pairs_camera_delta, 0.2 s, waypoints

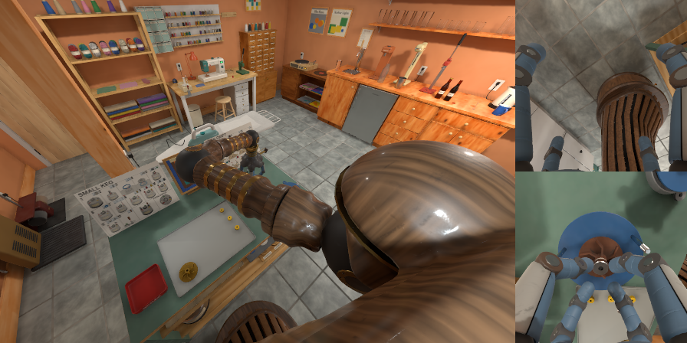R -32 27 1068, 0 70 72, -5 72 -70, 37, tips 0 -29 179, 29 0 178, 0 28 179, -28 0 179. L -465 929 386, -1 70 72, -76 -47 45, 195, tips 0 110 179, 110 0 179, 0 -110 179, -110 0 179. Base. Head -36 46. Camera 1791, 0 -70 -72

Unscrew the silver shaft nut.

R: position x=+0 y=+10 z=+12 rotation rx=+0.0 ry=+5.6 rz=+5.7 grip=+1 index index_x=+0 index_y=+0 index_z=+0 middle middle_x=+0 middle_y=+0 middle_z=+0 ring ring_x=+0 ring_y=+0 ring_z=+0 | L: position x=+0 y=+0 z=+0
